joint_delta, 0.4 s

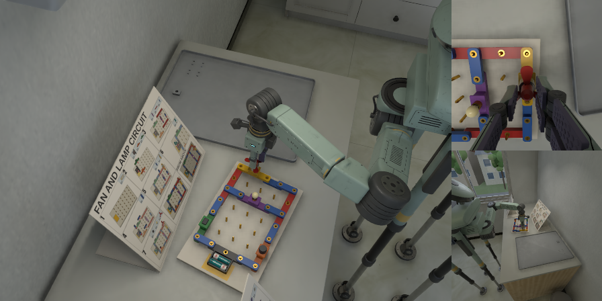R joints -90 107 78 121 70 91 -21, 580 172 103, 0 0 -100, -21 -98 0, 24. Torso joints 578. Base. Camera 485 940 1227, 14 -56 -82, -96 -28 3

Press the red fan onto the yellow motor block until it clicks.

R500511480488481514504500 B500500500
